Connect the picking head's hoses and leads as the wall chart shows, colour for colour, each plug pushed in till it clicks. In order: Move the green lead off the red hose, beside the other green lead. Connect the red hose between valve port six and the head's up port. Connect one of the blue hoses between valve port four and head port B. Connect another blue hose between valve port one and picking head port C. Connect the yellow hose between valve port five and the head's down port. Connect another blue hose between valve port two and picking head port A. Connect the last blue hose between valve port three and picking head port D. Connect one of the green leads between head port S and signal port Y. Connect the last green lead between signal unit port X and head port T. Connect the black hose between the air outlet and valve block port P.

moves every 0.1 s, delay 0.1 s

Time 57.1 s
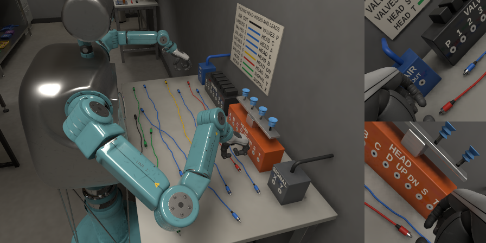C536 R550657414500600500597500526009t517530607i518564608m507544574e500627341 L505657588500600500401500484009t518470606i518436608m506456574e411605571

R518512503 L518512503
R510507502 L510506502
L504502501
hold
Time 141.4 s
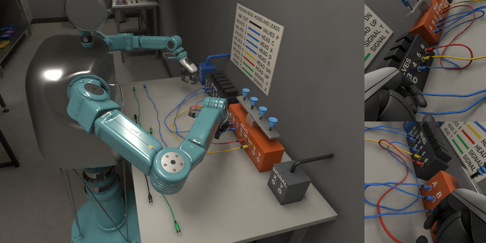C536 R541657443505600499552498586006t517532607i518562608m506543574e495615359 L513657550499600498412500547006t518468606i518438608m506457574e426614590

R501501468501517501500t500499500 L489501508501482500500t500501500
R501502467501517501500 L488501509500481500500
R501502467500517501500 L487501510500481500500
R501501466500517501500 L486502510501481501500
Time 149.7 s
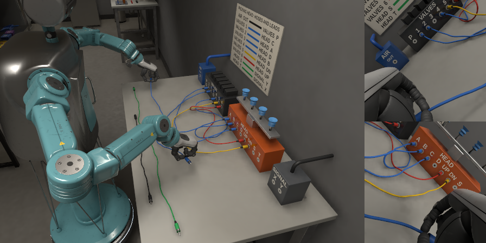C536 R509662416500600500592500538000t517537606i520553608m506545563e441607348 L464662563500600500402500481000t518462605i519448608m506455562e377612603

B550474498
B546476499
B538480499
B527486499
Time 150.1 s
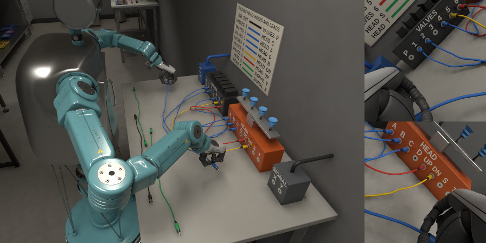C536 R533663409500600500593500538000t517537606i520553608m506545563e464607342 L488662557499600500402499482000t518462605i519448608m506455562e402612597

B514493499
R498498501500500499500
hold
hold
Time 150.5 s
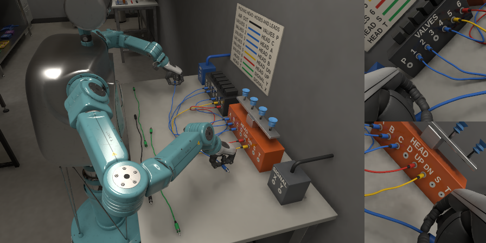C536 R538662408500600501593499537000t517537606i520553608m506545563e472607340 L494662556500600500402500482000t518462605i519448608m506455562e411612595

hold
hold
hold
R500500501500499500500 L501500499500501500500
R501500508500493500500 L506499495500507500500
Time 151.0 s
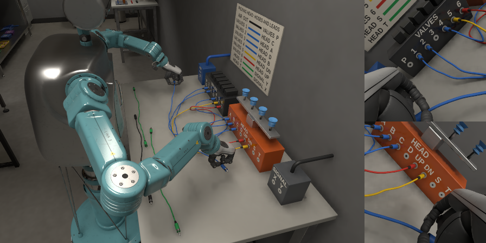C536 R538662408501600501593499537000t517537606i520553608m506545563e471607340 L493662556500600500402500482000t518462605i519448608m506455562e410612595

R503499516500486500500 L511499491500514500500
R504498520501483500500 L514499489500518499500
R504499520501482500500 L514499488499519499500
R503499520500482499500 L514499488499519499500
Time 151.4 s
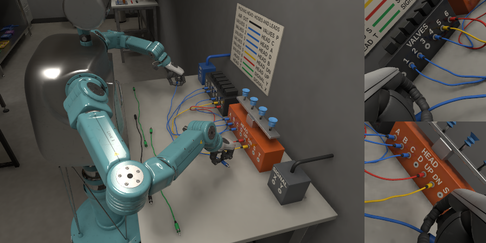C536 R539662413500600501585499552000t517537606i520553608m506545563e474609342 L497662553500600500400500499000t518462605i519448608m506455562e413613595

R503499520500482499500 L514499488500519500500
R504499520501483500500 L515499488500519500500
R504499520501483500500 L515499488499519499500
R504500520500482500500 L515500488499518499500
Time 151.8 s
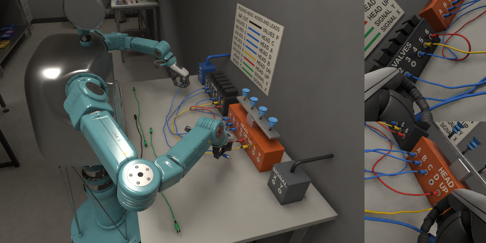C536 R540662422501600502569498572000t517537606i520553608m506545563e479612346 L503662548500600500403500526000t518462605i519448608m506455562e418615593

R504500521500482500500t501506497 L515500489500518500500
R505500521501482500500 L516500489500519500500
R505501520501482499500t501508497i500493496 L516500489500519499500
R506501520500482499500t502509496i501492495 L516501489500518499500
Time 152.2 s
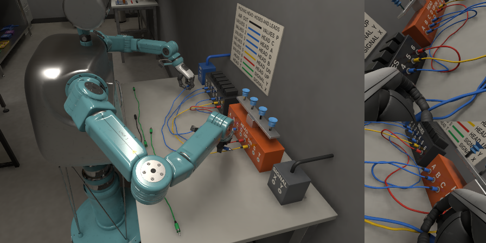C536 R542661431500600502548498588000t517537606i520553608m506545563e485615353 L510662543500600499414501551000t518462605i519448608m506455562e426618591

R506501520500483500500t502510495i502491494 L516501489500518500500
R507501521500483500500t502511494i502489493 L517502489500519500500
R507502521500482499500t502512493i501488492 L518502489500519499500
R508503521500482499500t502511494i502489493 L519503489500519499500
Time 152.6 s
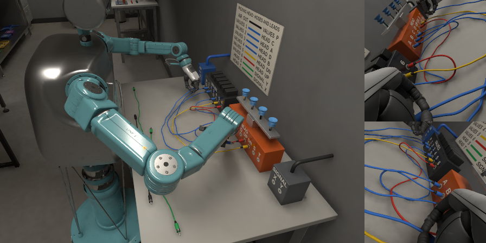C536 R545662439500600503525497597000t517538606i519553608m506545563e492618362 L517662538501600498431501572000t518462605i519448608m506455562e436620586

R509504521500482500500t502512493 L520504490500518499500
R511506521500483500500t502513493i502488492 L522505491500518500500
R513507520500485500500i502488492 L523507492500516500500
R513509515500489499500 L520508494500512499500
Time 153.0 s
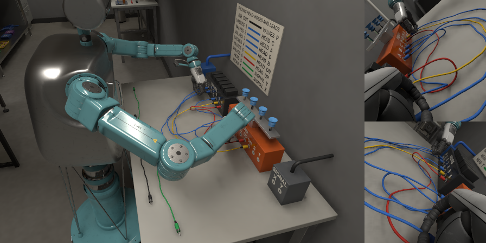C536 R548664448500600503499497600000t517538606i520552608m506545563e499620375 L525664534501600498453502588000t518462606i519448608m506455562e448622578

R512508510500493499500 L515509498500507499500
R507505504 L508506500
Rt502511494i502489493 L503502500
R500500500t502510495i502490494
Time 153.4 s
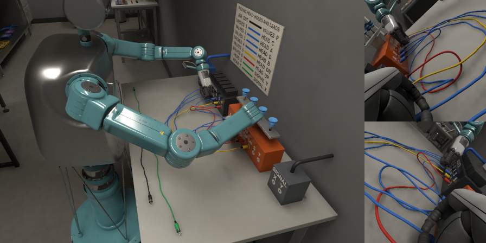C536 R553667453500600503487497599000t517538606i519553608m506545563e503620385 L532667533501600497464503593000t518462606i519448608m506455562e456622571

Rt501506497i501494496m500500499
hold
hold
hold
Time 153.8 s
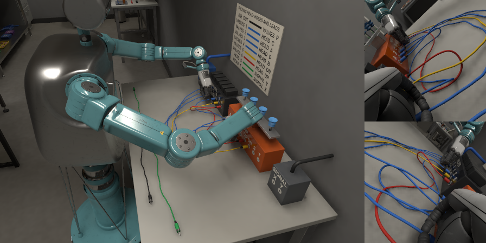C536 R553667453500600503487497599000t517538606i519553608m506545562e503620385 L532667533501600497463503593000t518462606i519448608m506455562e456622571

R499500500 L499500501
hold
hold
hold
R500500501499499497500 L503501500500501503500
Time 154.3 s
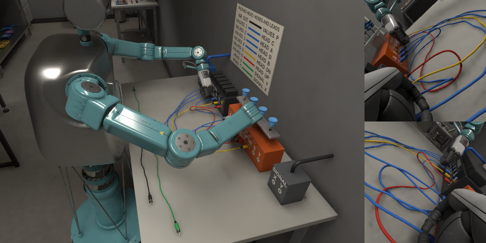C536 R553667453500600503487497599000t517538606i519553608m506545562e503620385 L532667533501600498463503593000t518462606i519448608m506455562e456622571

R501500502498498495500 L505502499500502505500
R502500501498499496500 L506501499501502504500
R503500501 L505501501
R504500501 L505500501
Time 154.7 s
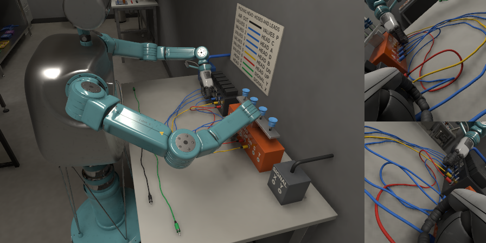C536 R553667453505600501486500599000t517538606i519553608m506545562e503620385 L533668533496600498465501594000t518462606i519448608m506455562e460621568

R504500501e503496503 L504500501
R504500501 L504500501
R504500501 L504500501
L503499501
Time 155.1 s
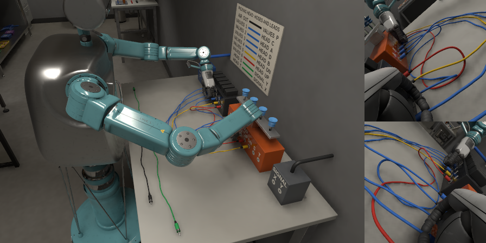C536 R555667453505600501486500599000t517538606i519553608m506545562e504619386 L535668533496600498465500594000t518462606i519448608m506455562e462620566

R502500500
Rt502507496i502492495m500500501
Rt502509496i502491495
Rt502510495i502490494
